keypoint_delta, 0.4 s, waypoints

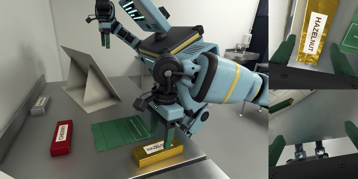R -167 100 925, 0 100 0, -37 0 93, 110. L 82 302 370, 0 100 0, -40 0 91, 63. Base. Camera 371, 0 38 93, 100 -1 0

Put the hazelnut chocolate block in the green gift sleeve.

R500500500 L497527499498500505501500496 B500500500
